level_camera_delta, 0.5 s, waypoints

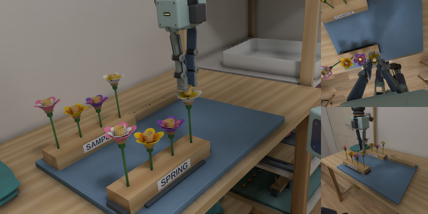R 35 247 712, 0 100 0, 68 0 73, 20. Base. Camera 470, -4 40 92, 99 10 0

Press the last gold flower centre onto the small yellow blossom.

R500510500500499501498 B500500500
